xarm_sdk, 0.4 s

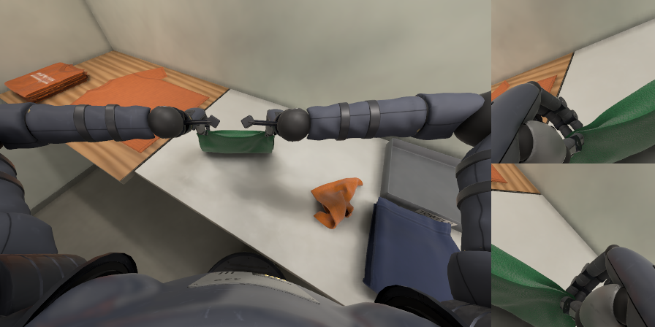R 555 -30 152, 21 10 -97, 97 6 22, 0, tips 18 44 122, 16 62 126, 4 55 124, -13 52 121, -28 54 109. L 541 193 151, 22 -7 -97, -97 -6 -22, 2, tips 16 -45 121, 20 -63 126, 3 -61 126, -13 -55 121, -28 -57 109. Base. Head 6 54. Camera 123 7 563, 58 6 -81, 10 -100 0
right.set_servo_cartesian([554.7, -30.0, 152.4, 167.4, -5.1, 94.8])
right.set_gripper_position(0)
right.move_thumb(18.1, 44.1, 122.3)
right.move_index(15.9, 62.0, 126.1)
right.move_middle(3.8, 55.5, 124.3)
right.move_ring(-12.7, 51.6, 121.3)
right.move_little(-28.0, 53.7, 108.9)
left.set_servo_cartesian([541.0, 192.7, 150.6, -167.3, -4.8, -87.3])
left.set_gripper_position(15)
left.move_thumb(16.0, -45.3, 121.3)
left.move_index(20.2, -62.8, 126.0)
left.move_middle(3.1, -61.4, 125.9)
left.move_ring(-12.6, -54.8, 121.5)
left.move_little(-27.8, -56.7, 109.3)
base.move(0.0, 0.0, 0.0)
head.move(5.7, 54.3)

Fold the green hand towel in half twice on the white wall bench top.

right.set_servo_cartesian([528.2, -31.5, 124.6, 164.9, -5.1, 95.0])
right.move_thumb(19.6, 72.5, 106.6)
right.move_index(19.8, 38.6, 116.9)
right.move_middle(5.0, 47.5, 120.6)
right.move_ring(-12.7, 51.5, 121.3)
right.move_little(-27.9, 53.7, 108.9)
left.set_servo_cartesian([514.0, 191.3, 123.0, -164.9, -4.7, -87.5])
left.set_gripper_position(0)
left.move_thumb(19.5, -70.4, 107.3)
left.move_index(19.8, -41.2, 117.4)
left.move_middle(4.2, -49.3, 120.5)
left.move_ring(-12.5, -55.0, 121.2)
left.move_little(-27.7, -56.7, 109.4)
